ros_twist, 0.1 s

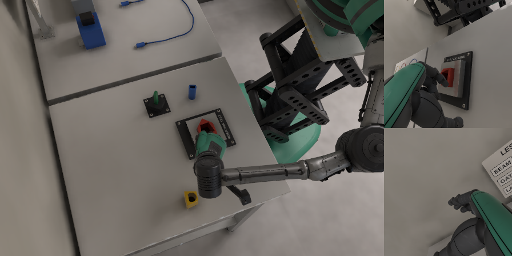R 511 -104 452, 23 95 -20, 97 -24 -1, 96, tips 15 -12 123, 21 106 124, 4 106 125, -13 107 122, -28 104 102. L 458 344 81, 27 -24 -93, 65 76 -1, 40, tips 15 -9 124, 14 -84 126, 6 -43 74, -10 -40 64, -22 -39 58. Base. Camera 582 640 929, -12 -41 -91, -98 19 4

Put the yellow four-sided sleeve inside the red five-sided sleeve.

right_twist: {linear: {x: 0.000, y: 0.000, z: 0.000}, angular: {x: 0.00, y: 0.00, z: 0.00}}
right_gripper: {position: 0.096}
right_thumb: {thumb_x: 0.000, thumb_y: 0.000, thumb_z: 0.000}
right_index: {index_x: 0.000, index_y: 0.000, index_z: 0.000}
right_middle: {middle_x: 0.000, middle_y: 0.000, middle_z: 0.000}
right_ring: {ring_x: 0.000, ring_y: 0.000, ring_z: 0.000}
right_little: {little_x: 0.000, little_y: 0.000, little_z: 0.000}
left_twist: {linear: {x: 0.050, y: 0.135, z: 0.013}, angular: {x: 0.05, y: 0.01, z: 1.05}}
left_gripper: {position: 0.040}
left_thumb: {thumb_x: 0.000, thumb_y: 0.000, thumb_z: 0.000}
left_index: {index_x: 0.000, index_y: 0.000, index_z: 0.000}
left_middle: {middle_x: 0.000, middle_y: 0.000, middle_z: 0.000}
left_ring: {ring_x: 0.000, ring_y: 0.000, ring_z: 0.000}
left_little: {little_x: 0.000, little_y: 0.000, little_z: 0.000}
cmd_vel: {linear: {x: 0.000, y: 0.000}, angular: {z: 0.00}}
